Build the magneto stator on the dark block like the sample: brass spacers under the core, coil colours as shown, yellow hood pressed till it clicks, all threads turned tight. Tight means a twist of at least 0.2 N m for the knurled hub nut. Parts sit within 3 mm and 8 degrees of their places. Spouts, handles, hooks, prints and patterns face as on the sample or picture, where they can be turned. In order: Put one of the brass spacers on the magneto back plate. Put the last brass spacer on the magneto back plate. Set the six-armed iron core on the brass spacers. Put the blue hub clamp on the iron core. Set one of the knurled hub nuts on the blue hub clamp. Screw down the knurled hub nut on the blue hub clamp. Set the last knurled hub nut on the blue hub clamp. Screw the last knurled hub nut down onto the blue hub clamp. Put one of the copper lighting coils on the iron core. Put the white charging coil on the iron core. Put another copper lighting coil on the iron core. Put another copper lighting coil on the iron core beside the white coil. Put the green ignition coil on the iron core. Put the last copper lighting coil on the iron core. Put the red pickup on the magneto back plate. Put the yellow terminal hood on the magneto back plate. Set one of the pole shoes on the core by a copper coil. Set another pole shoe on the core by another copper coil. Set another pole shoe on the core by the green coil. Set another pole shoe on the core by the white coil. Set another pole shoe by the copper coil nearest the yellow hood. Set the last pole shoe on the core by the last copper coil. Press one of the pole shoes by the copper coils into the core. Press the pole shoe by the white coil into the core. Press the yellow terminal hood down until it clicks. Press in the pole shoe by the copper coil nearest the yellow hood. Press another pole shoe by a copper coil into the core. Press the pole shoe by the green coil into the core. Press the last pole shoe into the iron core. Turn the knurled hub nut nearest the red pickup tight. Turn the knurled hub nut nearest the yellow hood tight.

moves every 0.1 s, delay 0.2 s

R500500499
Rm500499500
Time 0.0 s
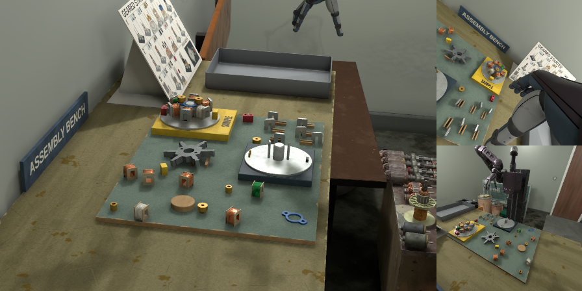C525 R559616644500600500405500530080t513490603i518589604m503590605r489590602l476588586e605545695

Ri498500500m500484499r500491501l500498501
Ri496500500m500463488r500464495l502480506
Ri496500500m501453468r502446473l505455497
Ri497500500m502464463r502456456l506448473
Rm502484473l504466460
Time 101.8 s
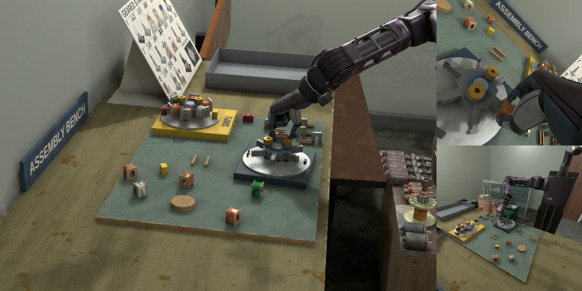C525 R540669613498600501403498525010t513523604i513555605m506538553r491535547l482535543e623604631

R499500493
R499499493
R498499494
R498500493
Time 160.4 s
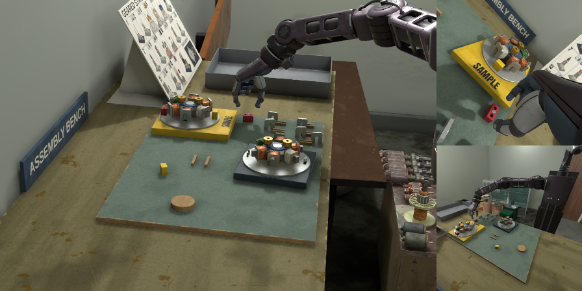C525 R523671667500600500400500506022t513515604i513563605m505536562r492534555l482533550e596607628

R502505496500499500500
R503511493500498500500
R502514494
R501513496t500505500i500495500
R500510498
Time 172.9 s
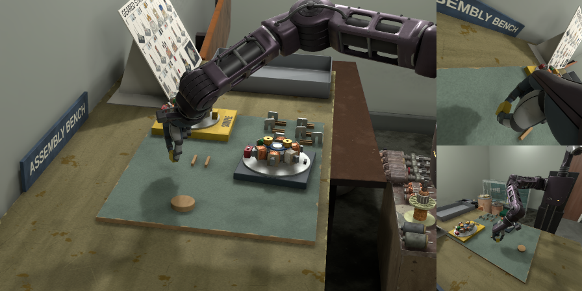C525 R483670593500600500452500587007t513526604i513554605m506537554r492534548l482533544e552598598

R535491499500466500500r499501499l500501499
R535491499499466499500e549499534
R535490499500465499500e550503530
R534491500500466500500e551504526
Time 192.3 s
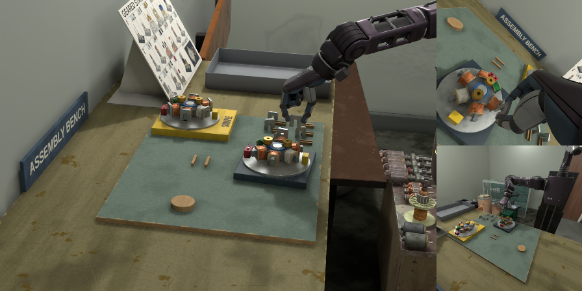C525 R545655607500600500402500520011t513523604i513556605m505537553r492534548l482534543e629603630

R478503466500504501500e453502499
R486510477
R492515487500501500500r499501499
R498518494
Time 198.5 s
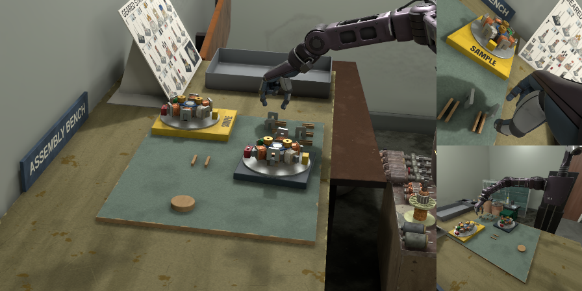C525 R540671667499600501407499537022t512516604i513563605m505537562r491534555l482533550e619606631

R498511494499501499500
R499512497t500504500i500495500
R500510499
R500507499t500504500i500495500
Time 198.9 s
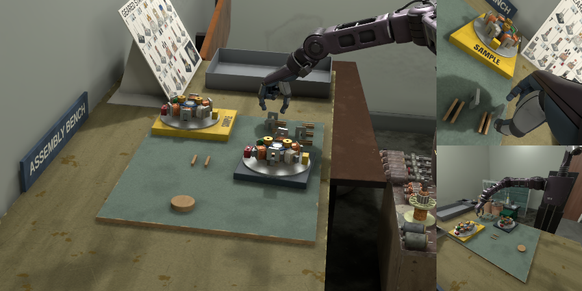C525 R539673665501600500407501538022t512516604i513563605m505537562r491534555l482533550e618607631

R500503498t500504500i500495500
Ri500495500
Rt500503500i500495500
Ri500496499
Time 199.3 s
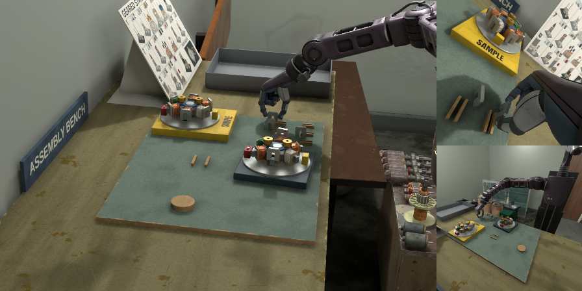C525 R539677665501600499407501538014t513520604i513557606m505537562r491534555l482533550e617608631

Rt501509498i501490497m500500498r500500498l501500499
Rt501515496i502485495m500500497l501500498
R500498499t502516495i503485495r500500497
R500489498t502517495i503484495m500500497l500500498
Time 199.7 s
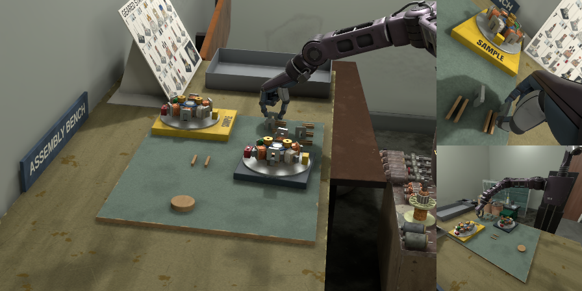C525 R539677665501600500407501538013t513521604i513555605m505537562r491534555l482533549e617608631

R499479496501498500500r500500498l500500498
R497475483501491500500t501516496m500500497r500500498
R494477469500482500500r500500498l501500498
R490483455500474500500
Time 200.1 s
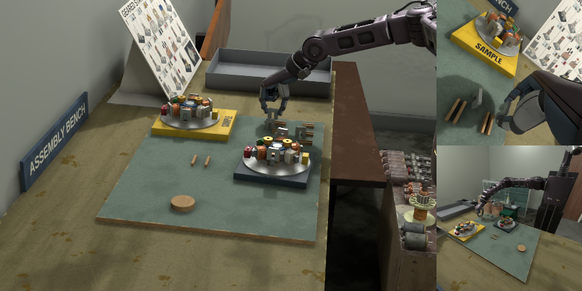C525 R539673665501600500407501537011t513522604i514555605m505537558r491534552l482533547e618607631

R488489448500469500500m500500498r500500498l500501498
R487493444500467500500
R487495443499466500500
R487495443499466500500t502516495m500501498r500501498l500501499
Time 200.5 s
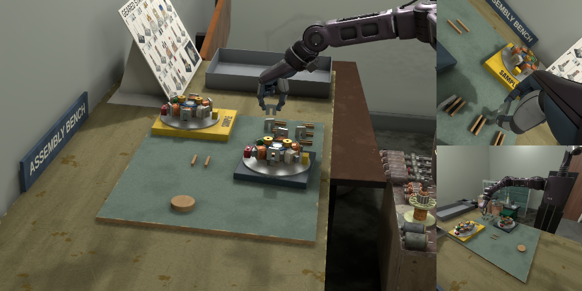C525 R536666649500600501400500505011t512522604i514555605m505537556r492534550l482534545e621605631

R487494443499466500500
R487494446500467500500
R488495450500470500500e477502500
R491497461499477500500e480502499
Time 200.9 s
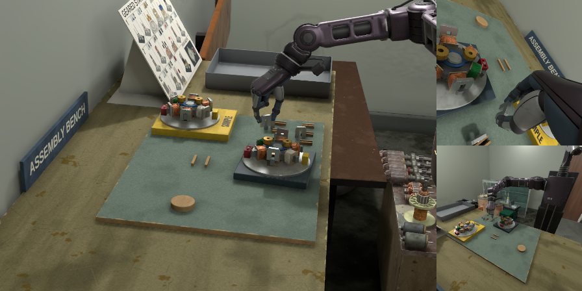C525 R531664626500600501409500459012t512522604i514555605m505538553r492534548l482535544e616606631

R495500474499485500500e486502499
R498503487499493500500e493500500
Re497499500
R500500499500500500500
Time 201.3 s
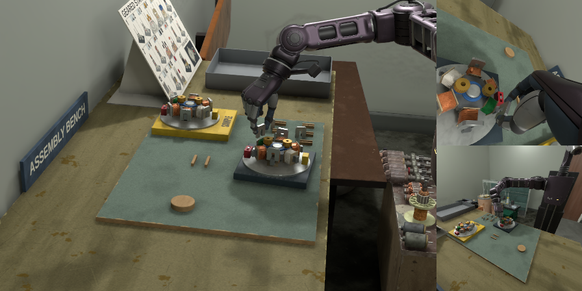C525 R528663610500600501428500431012t512522604i514555605m505538553r492535548l482535543e608607630

hold
hold
hold
R500500499500502498500
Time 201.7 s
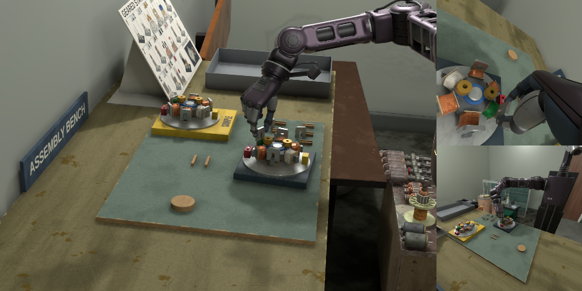C525 R528663609500600500429500429012t512522604i514555605m505538553r492535548l482535543e607607630

R499500499501504496500t503516496r500501499l500500499
R499500499501505495500
R499501499
R500502499
R501502499
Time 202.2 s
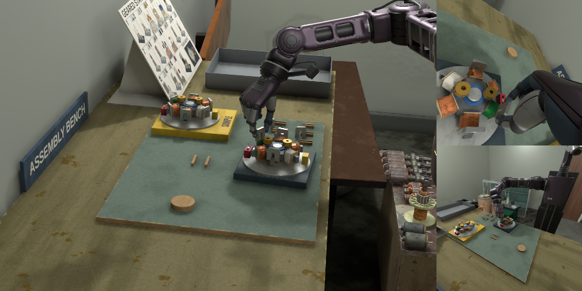C525 R527663609504600501426504433012t513522604i514555605m505538553r492535547l482535543e606607630

R501502499
R500503499
R500504499
R500504499
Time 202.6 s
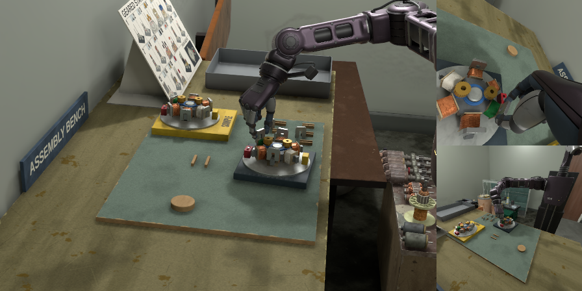C525 R527664609505600501426504433012t514522604i514555605m505538553r492535547l481535542e606607630

R500503499
R500499499
hold
hold
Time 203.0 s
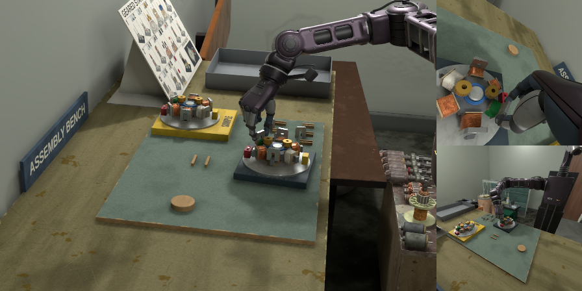C525 R527665609505600501426504433012t514522604i514555605m505538553r492535547l481535542e605607630

hold
hold
hold
Rt500514496i501486496r500501500
Rt500506499i500494499
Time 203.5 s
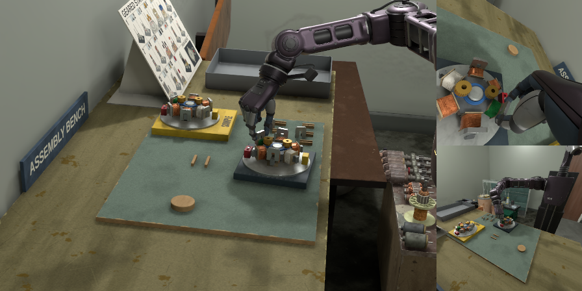C525 R527665609505600501426504433012t514522604i514555605m505538553r492535547l481535542e605607630

Rt500499500i500501500r500499500
R500500499t500497500i501503500r500499500
Rt500495500i501504500
Rt500494500i501506500m500499503r500499503l500499503
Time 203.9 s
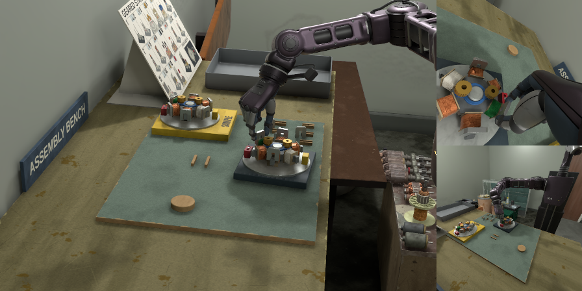C525 R527665609505600501426504433014t514521605i513557606m506538553r492535547l481535542e605607630

Rt500497500i500504500m500498506
Rt499499500i499502500m500498506r500499506l501498505
R501499499m500500506l500499502
R501492500500501500500
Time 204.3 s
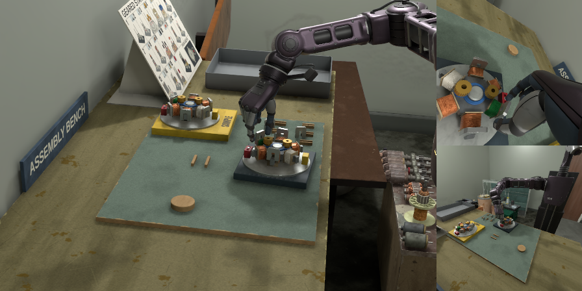C525 R527665609505600501426504433021t513516605i514562606m506536557r492534550l481534545e605607630

R502483502500503500500t500499500i500501500m500501503r500500502l500500501
R507485511500511501500t500499500r500500502
R513494521500521501500
R517503529500529502500l501500501
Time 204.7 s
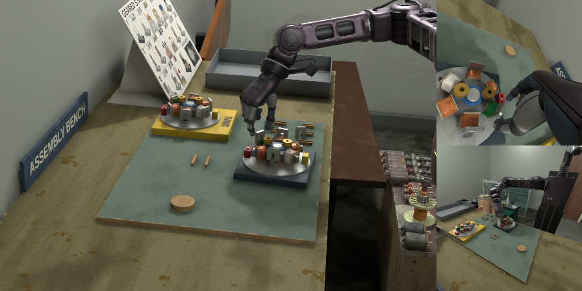C525 R528661611505600501421504438022t513516605i513563606m506537562r492534554l482533548e608606631

R519507532501531502500r500500501l501500502
R519509533501532502500
R518510533501532502500
R517511530501530502500l500500501
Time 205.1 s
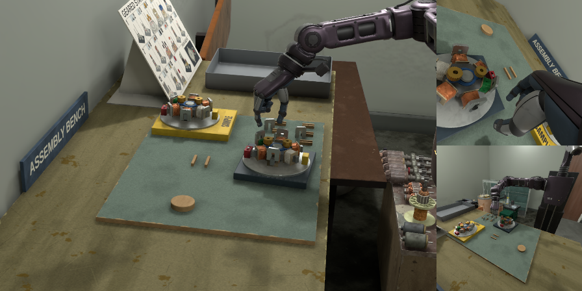C525 R535663625502600500403502476022t513515605i513563606m506537562r492534555l482533549e621604631

R515510526501526501500
R510511518501518501500
R506513510500511500500
R502511504500505500500
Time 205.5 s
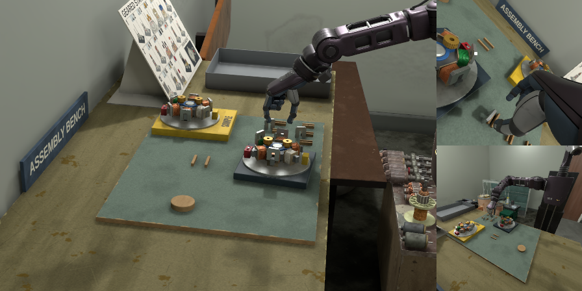C525 R541668636500600500401500512022t513515605i513563606m506537562r492534556l482533550e628604630

R500507501
hold
hold
hold
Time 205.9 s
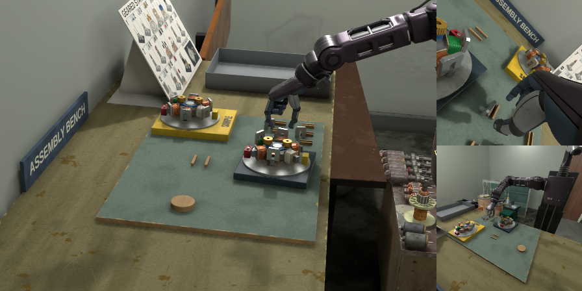C525 R541671637500600500401500516022t513515605i513563606m505537562r492534556l482533550e627604630

R500499496500504500500
R499498493500508500500
R499498491500510500500
R499498492500508499500
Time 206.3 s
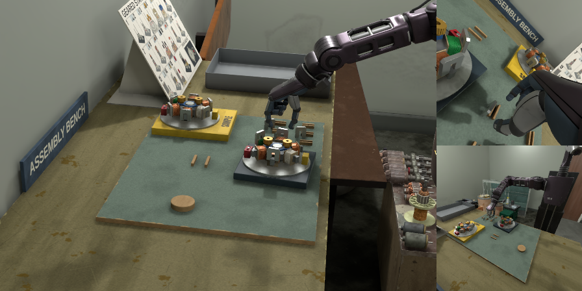C525 R541671636500600500402500521022t513515605i513563606m506537562r492534556l482533550e627604630

R499500495500505499500
R500501498
R500502499
hold
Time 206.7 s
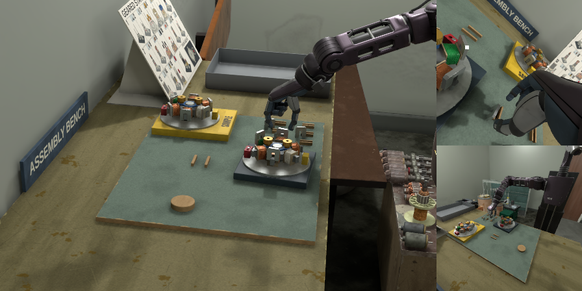C525 R541671634500600500404500529022t513515605i513563606m506537562r492534556l482533550e627604630

hold
hold
R499503497500500501500
R498508495
R498511495
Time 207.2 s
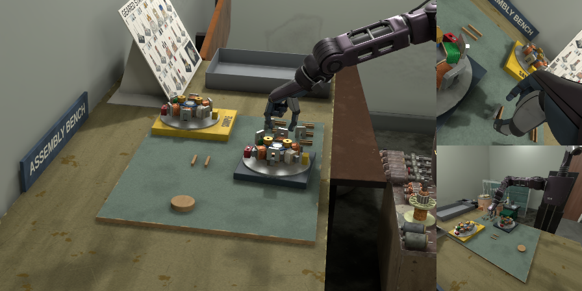C525 R541671634500600500404500529022t513515605i513563606m506537562r492534556l482533550e627604630

R499511497t500505500i500494500
R500509499
R500507499t500505500i500494500
Rt500505500i500493500
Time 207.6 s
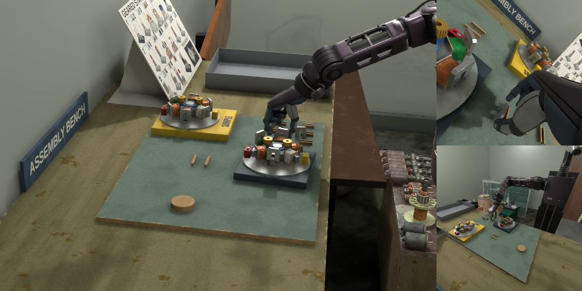C525 R541676633500600500404500529017t513518605i513559606m506537562r492534556l482533550e625605630

Rt500505500i500494500
Rt500502499i500496499
Rt500508498i501490497m500500499r500500499l500500499
R500498499t501515496i502485495m500500497r500500497l500500498
R500489499t502518495i503484494
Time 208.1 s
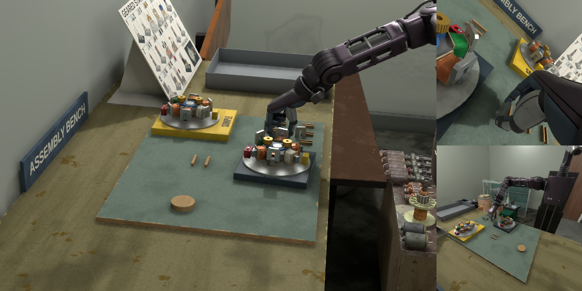C525 R541677633500600500404500529013t513521605i513556606m506537562r492534556l482533550e625606630

R500478499t502519495i503483494m500500497l501500498
R500469499m500500497r500500498l501500498
R500464497501499500500r500500498
R501464489500493500500m500500497r500500498l500500498
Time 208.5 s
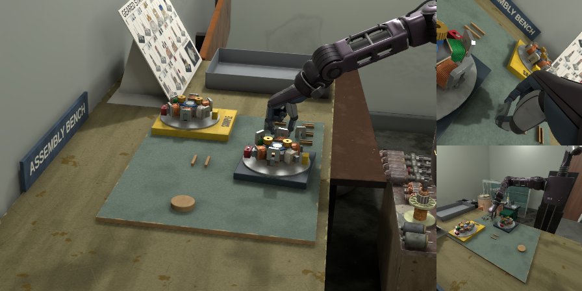C525 R541673633500600500404500529012t513521604i513554605m506537559r492534553l482533548e626605630

R501468478500485500500
R502479467500476500500t502518495m500500498r500500498l500500498
R503489459500470500500m500500498r500500498
R504495455500467499500
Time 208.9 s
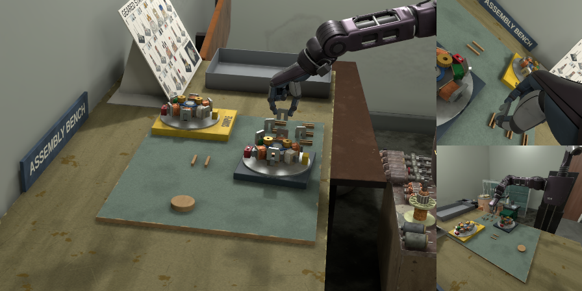C525 R541659629500600500402499520012t513521605i513554605m506537556r492534551l483533546e630602630

R504496454500467499500
R504496453500467500500m500501498r500501499l500501499
R503497454499467500500
R503499457499469499500
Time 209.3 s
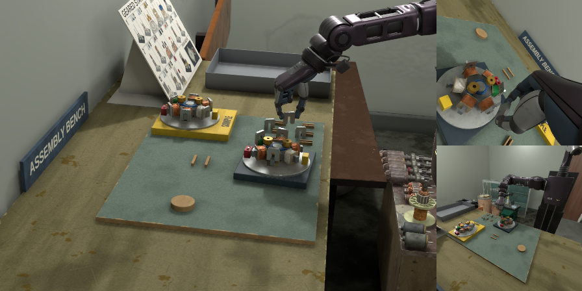C525 R543655612500600501403500476012t513521605i513554605m506537554r492533549l482533545e630602629

R503502463500473499500
R502509473500481500500r499501499l500501499
R501515483499488500500
R501519492
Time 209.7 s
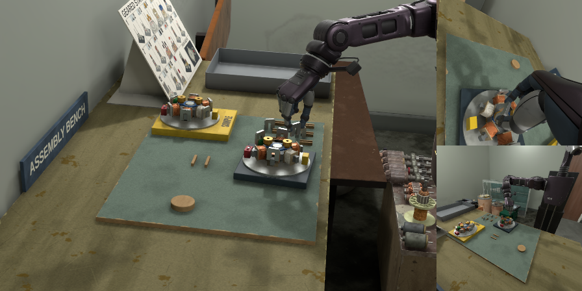C525 R545655595500600501422501438012t513521605i513554605m506538552r492534548l482534544e625603630

R500518497
R500512499500500500500
R500506499
hold
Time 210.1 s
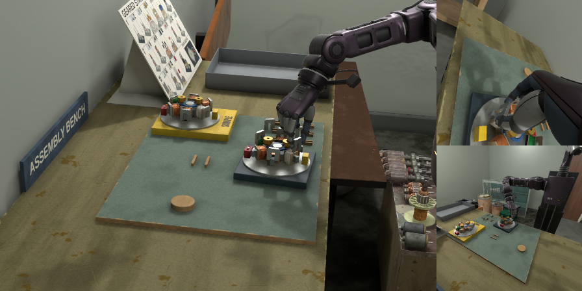C525 R546662591500600500429500430012t513521605i513554605m506538552r491535547l482535543e621605631

hold
hold
R500500499501500500500
hold
hold
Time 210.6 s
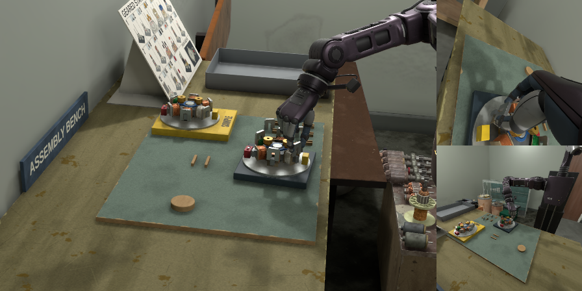C525 R546663591500600500429500430012t513521605i513554605m506538552r491535547l482535543e621605631

R500500499500499501500
R500501499
R500502499
R500503499
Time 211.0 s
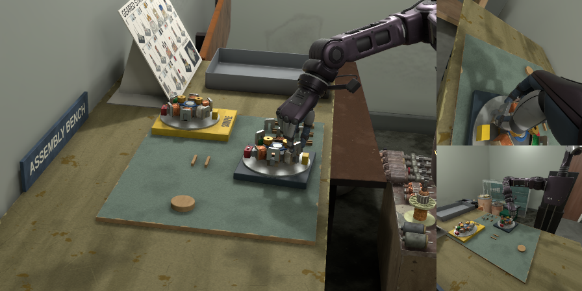C525 R546663591499600501429500429012t513521605i513554605m506538552r491535547l482535543e621605631

R500504499
R500504499
R500504499
R499504499
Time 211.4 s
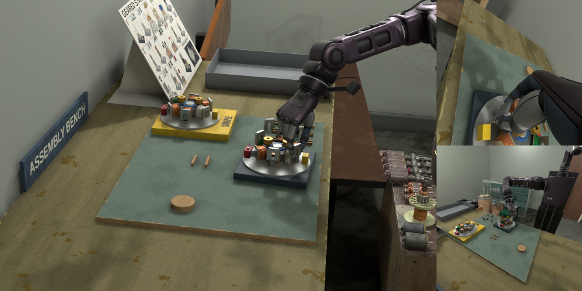C525 R546664591499600500429500429012t513521605i513554605m506538552r491535547l482535543e621606631

R500499499
hold
hold
hold
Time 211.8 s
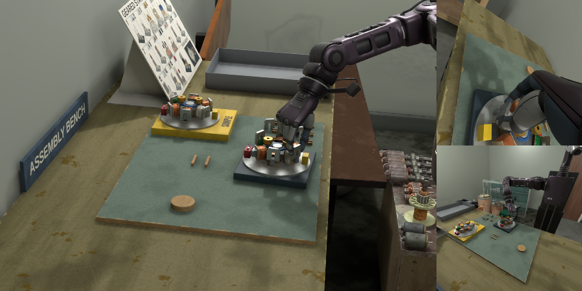C525 R546665591499600501429500429012t513521605i513554605m506538552r491535547l482535543e621606631

hold
hold
R499500499t501512497i501489497r500501500
Rt500503499i500497499r500501500
Rt500498500i500502500r500499500
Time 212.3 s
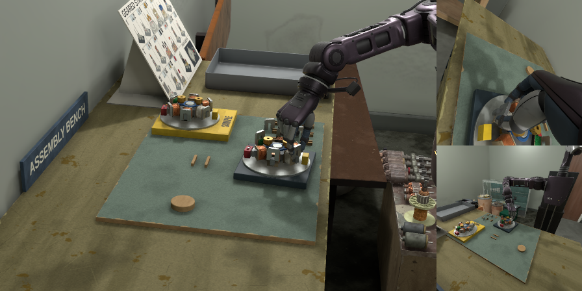C525 R546665591499600500429500429012t513521605i513554605m506538552r491535547l482535543e621606631

Rt500497500i500504500r500499500
Rt500494500i500507500m500500501r500499501l500500501
Rm500499504r500499502l500500502
Rt500498500m500499505r500499505l500499502
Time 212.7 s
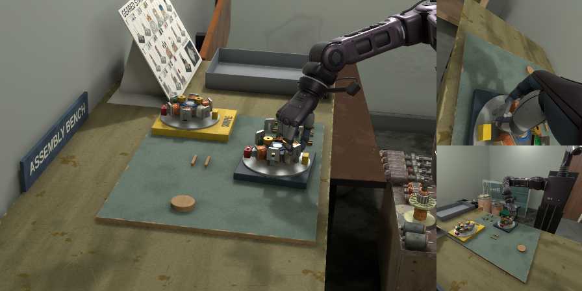C525 R546665591499600501429500429017t513518605i513557605m506538552r492535548l482535543e621606631

Rm500500505r500499504l501498504
R500497499t500501500m499500505l500499503
R500488499m499500504r500500502
R501479501501501500500m500499504r500500502l500500501
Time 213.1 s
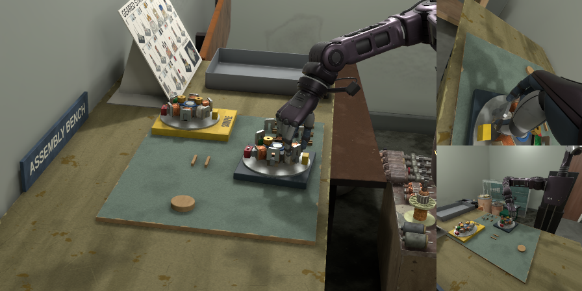C525 R545665591499600501429500429022t512515605i512562605m506537558r492533552l482533546e621606631

R502474507501504500500m500500502l500500501
R504478517501507501500t500499500i500501500m500500501r500500502l500500501
R506490532502513502500l500500501
R508504543503517502500
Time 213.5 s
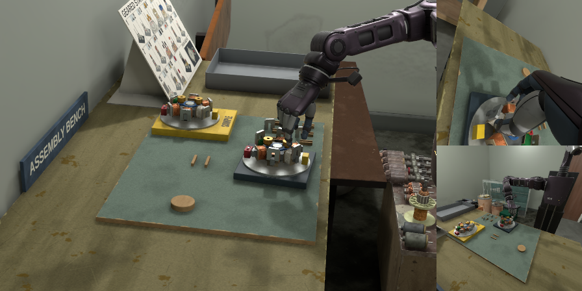C525 R546658592499600501428500431021t513516605i513563605m505537562r492533554l482533548e623604631

R510511549504519502500l501500501
R509513549505519502500
R509513549505520502500
R509513548505520501500l500499501
